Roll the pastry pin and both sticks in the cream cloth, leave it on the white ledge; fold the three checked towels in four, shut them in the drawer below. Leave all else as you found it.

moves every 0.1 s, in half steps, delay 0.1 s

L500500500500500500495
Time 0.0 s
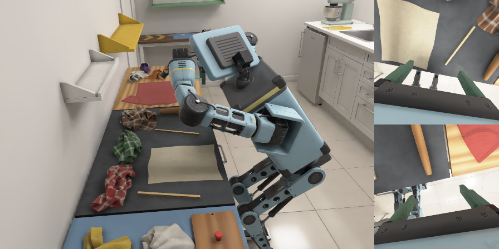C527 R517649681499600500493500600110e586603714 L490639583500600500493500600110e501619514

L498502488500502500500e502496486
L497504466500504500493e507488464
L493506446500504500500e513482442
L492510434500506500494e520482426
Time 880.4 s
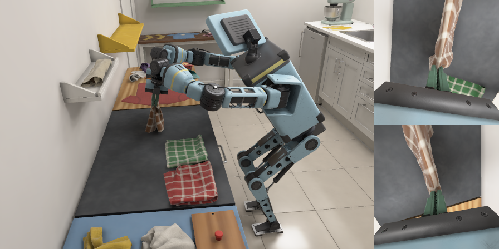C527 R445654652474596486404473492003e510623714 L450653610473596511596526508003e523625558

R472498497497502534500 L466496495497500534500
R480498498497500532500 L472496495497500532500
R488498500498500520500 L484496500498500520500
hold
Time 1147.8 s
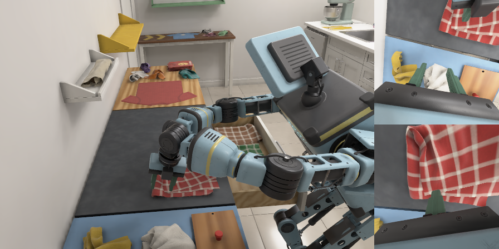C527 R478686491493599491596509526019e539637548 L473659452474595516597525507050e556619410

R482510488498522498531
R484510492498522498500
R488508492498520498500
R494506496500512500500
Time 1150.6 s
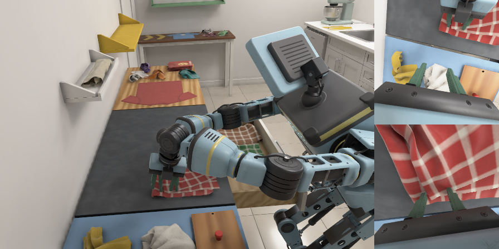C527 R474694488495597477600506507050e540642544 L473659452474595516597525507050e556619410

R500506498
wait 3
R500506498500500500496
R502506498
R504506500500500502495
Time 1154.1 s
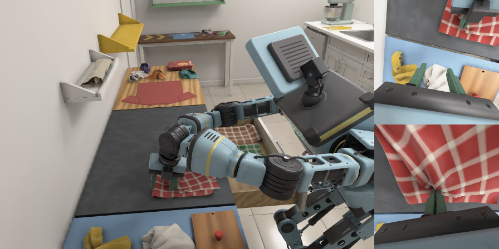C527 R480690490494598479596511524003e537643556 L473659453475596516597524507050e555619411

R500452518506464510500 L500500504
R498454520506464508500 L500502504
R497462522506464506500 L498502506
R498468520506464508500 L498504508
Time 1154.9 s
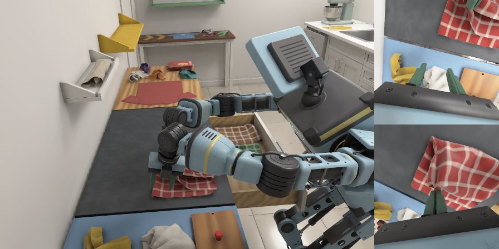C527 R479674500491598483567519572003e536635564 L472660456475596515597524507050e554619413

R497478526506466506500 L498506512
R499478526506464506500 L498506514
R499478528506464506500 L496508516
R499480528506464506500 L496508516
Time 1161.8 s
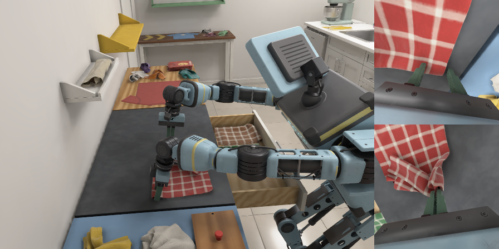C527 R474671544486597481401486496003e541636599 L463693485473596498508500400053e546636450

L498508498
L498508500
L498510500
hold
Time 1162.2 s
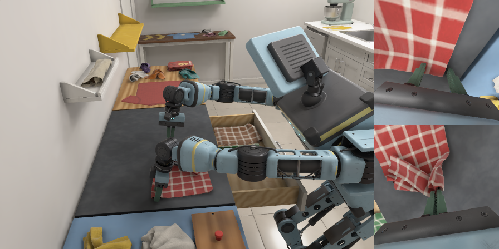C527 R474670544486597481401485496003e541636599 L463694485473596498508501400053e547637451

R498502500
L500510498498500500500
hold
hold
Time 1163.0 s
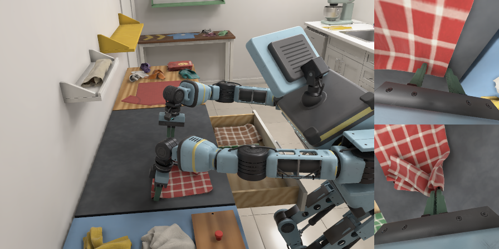C527 R474671544486597481401486496003e541636599 L462694486473596499507501400043e547637452

L500510500498500500495
L500510502
L500510502498500498495
L500510504
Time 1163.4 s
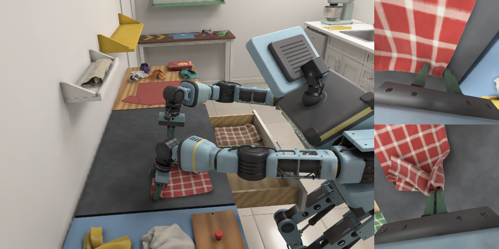C527 R474671544486597481401485496003e541636599 L462694486472596499507501400033e547637453

L500510502498500500495
L500510504
L500510502500498500496
hold
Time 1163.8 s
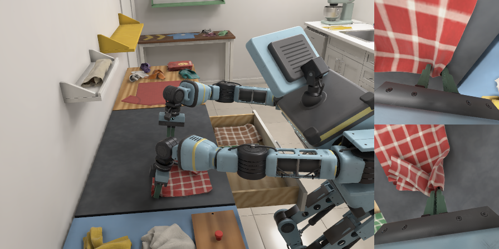C527 R474671543486597481401485496003e541636599 L462694487472596498507501400024e547637454

L500508502498500498495
hold
L500510502498500500495
L500510504500500500500
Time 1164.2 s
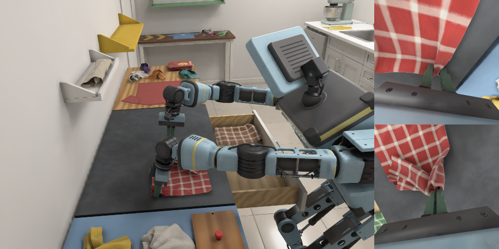C527 R474671544486597481401486496003e541636599 L462694488472596498507500400014e547637455

L500510504500500498496
hold
L502508504500500500497
L500510504
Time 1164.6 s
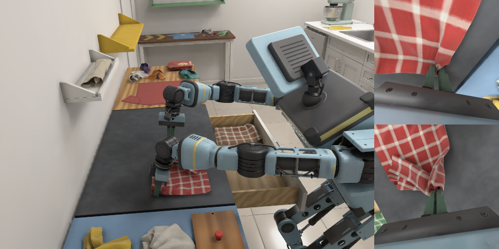C527 R474671544486597481401485496003e541636599 L462694488473596498507500400007e547638456

L500510502
L500510504
hold
hold
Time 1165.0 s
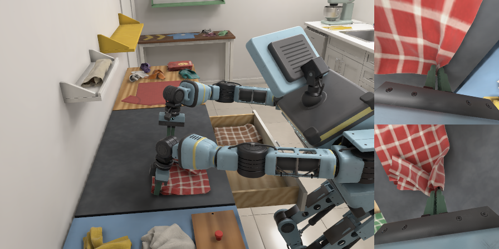C527 R474671544486597481401485496003e541636599 L462694489472596498507501400007e547638457

hold
hold
R500496502 L504496502
R500490504500498500500 L508482504498500498500
R502484506500496500500 L510464502498500500495
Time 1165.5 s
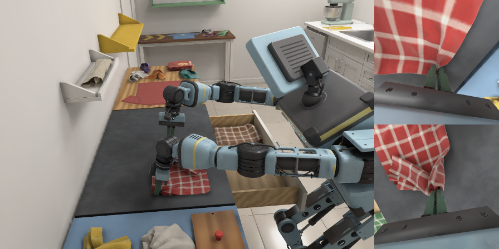C527 R474670544486597481401486496003e541635599 L463693489473596498507500400005e547636456

R504480506 L514454502
R504476506502498502500e504484506 L516448500
R506474506e504480508 L518446502
R506472508500498500500 L520444502500500498500
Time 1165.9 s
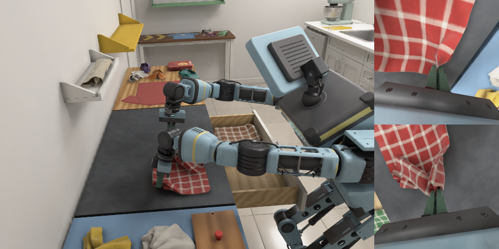C527 R475665545486597482401484494003e541632600 L466681490472596497507499400003e547629449

R506474508500498500500 L522446503
R508470508502498502500 L524442501
R510470508 L528442503500500498500
R512466510502500502500 L532438503
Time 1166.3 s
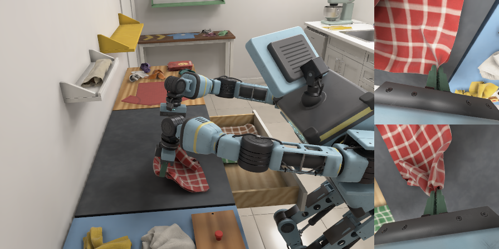C527 R476659547485597482402484493003e542629601 L471670490473596497507499400003e548621444

R516464510502500504500 L536438505500500498500
R518462510 L540436503502500496500
R518462508500500502500 L542436503
R520462510502500502500 L542438503
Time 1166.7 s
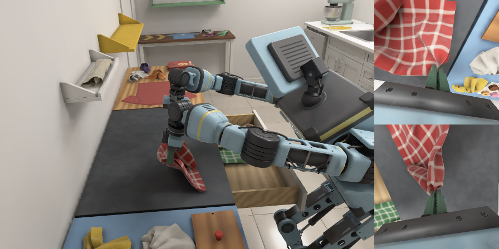C527 R480651549483597483402482493003e544626604 L479656491474597498507500400003e550613438

R522462511502500502500 L542442505500500498500
R524462511502500502500 L542446503
R526462511e512476514 L544448503500500496500
R530458511 L544450503
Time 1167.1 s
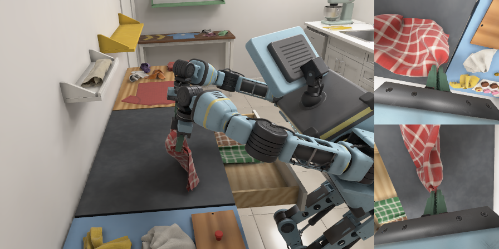C527 R485643552481597485402480493003e546622607 L489644491475597498507500400003e553606435

R536452511500500502500 L544450505
R544452511e521468525 L546450505
R548452513e529454529 L548454503
R550460513e531456529 L548462503
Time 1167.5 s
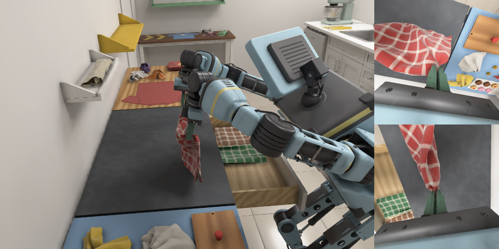C527 R494632554480597485402479493003e551614613 L499633492476597498507499400003e556599432

R550470511 L548474503
R550482509 L548484505
R550492507 L550492505
R554498507 L554496505e515484478
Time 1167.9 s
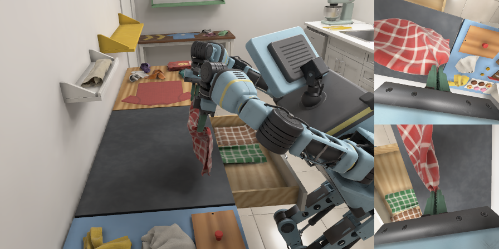C527 R505627556480597485402479493003e556612619 L510628493476597498507499400003e559596428

R558496507 L558498503
R556496507 L558500505
R550500505 L552500505
R540500505 L540498503
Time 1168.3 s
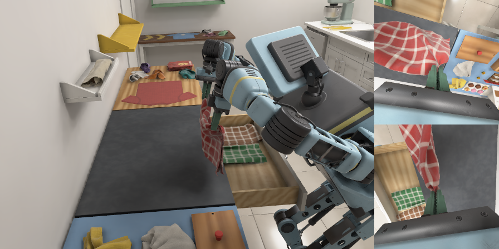C527 R518626558480597485402479493003e560612624 L522627494476597498507499400003e561593424

R530500505 L528498501
R516500502 L516500500
R504500500
hold
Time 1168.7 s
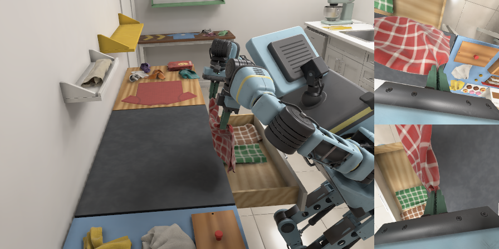C527 R523626558481597485402480493003e562613626 L528627494477597498507499400003e562592423

hold
hold
hold
hold
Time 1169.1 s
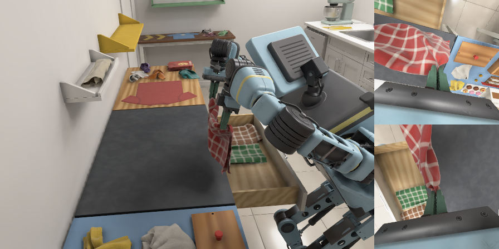C527 R523626558481597485402480493003e562613626 L528627494477597498507499400003e562592423

hold
hold
hold
hold
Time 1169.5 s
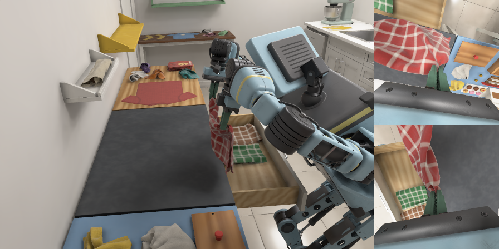C527 R523626558481597485402480493003e562613626 L528627494477597498507499400003e562592423

hold
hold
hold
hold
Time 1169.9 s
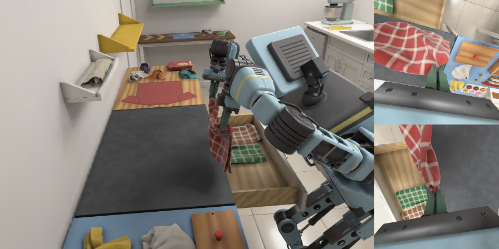C527 R523626558481597485402480493003e562613626 L528627494477597498507499400003e562592423

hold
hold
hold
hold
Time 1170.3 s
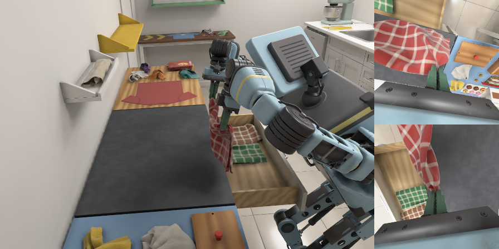C527 R523626558481597485402480493003e562613626 L528627494477597498507499400003e562592423

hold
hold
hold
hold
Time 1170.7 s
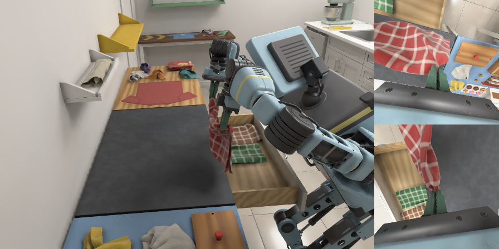C527 R523626558481597485402480493003e562613626 L528627494477597498507499400003e562592423

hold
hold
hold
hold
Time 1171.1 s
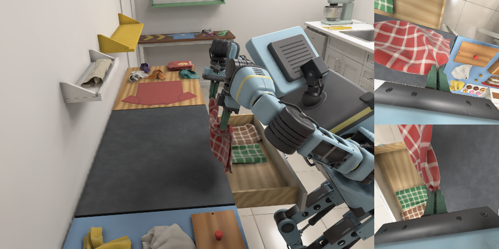C527 R523626558481597485402480493003e562613626 L528627494477597498507499400003e562592423

R500500502
R500498506
R500498510
R500500512
R500500512
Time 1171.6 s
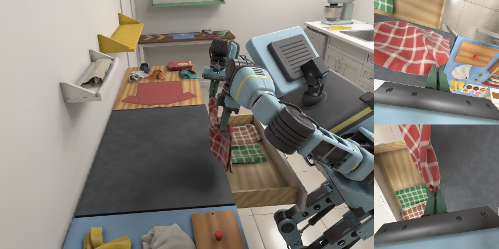C527 R523626560481597485402480493003e562613627 L528627494477597498507499400003e562592423

R500500510
R498500510
R498500510e510498508
R500500512
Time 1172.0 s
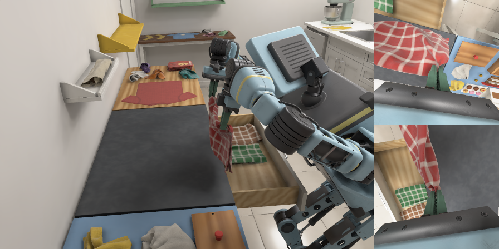C527 R522626563481597485402480493003e564613628 L527627494477597498507499400003e562593423

R500500512
R500500512
R500500512
R500500510
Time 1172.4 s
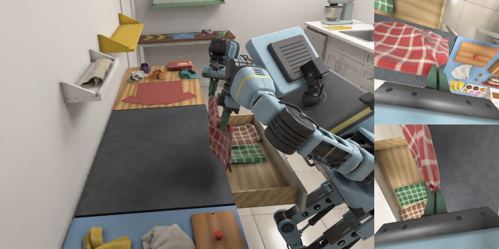C527 R522626565481597485402480493003e565614630 L528627494477597498507499400003e562593423

R500500510
R498500512
R498500512
R500500500 L500500500
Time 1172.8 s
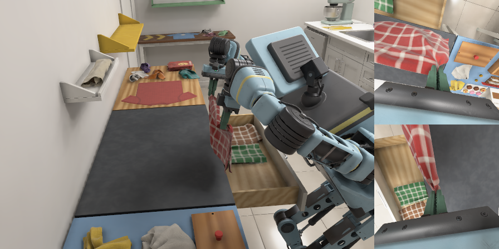C527 R522626568481597485402480493003e566614631 L528627494477597498507500400003e562593423

hold
hold
hold
hold
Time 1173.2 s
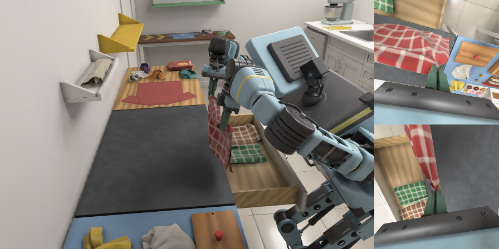C527 R522626567481597485402480493003e566614630 L528627494477597498507499400003e562593423

hold
hold
hold
hold
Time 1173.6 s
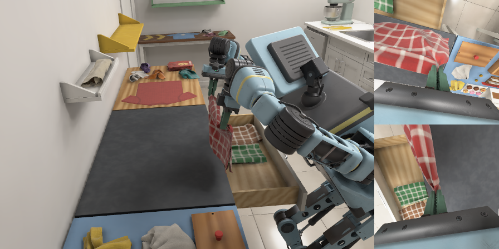C527 R522626567481597485402480493003e566614630 L528627494477597498507499400003e562593423

hold
hold
hold
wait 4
R456500497 L456500495
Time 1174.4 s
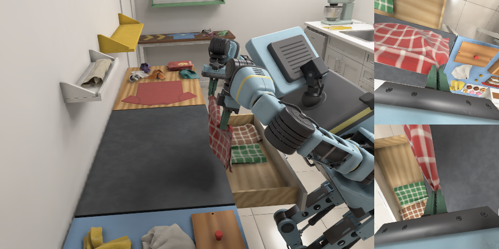C527 R522626567481597485402480493003e566614630 L528627494477597498507499400003e562593423

R428500494 L428500492
R486504500 L486504498
R554500505 L554500505
R520494502e510496508 L520494502
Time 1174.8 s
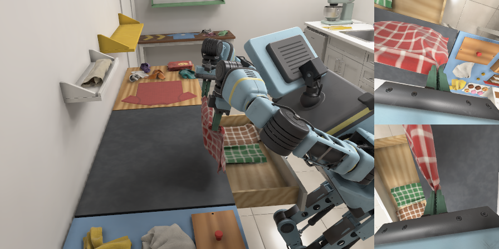C527 R519627567481597485402480493003e564615629 L525628494477597498507499400003e561593423

R454496497 L452498495
R482504498 L480506496
R548504505 L546504503
R522494505 L520494502
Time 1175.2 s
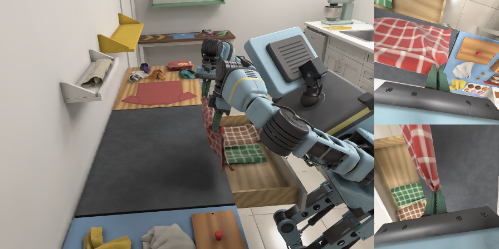C527 R519627566481597485402480493003e564615629 L524628494477597498507499400003e561594423

R456494499 L452494495
R472504497 L470506495
R532506503e521500521 L532506503
R540496505 L540496503
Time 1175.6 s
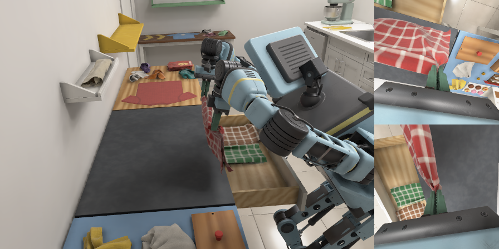C527 R517627566481597485402480493003e564615629 L522628494477597498507499400003e561594424

R504494502 L502494500e504494500
R480502498 L478502497
hold
hold
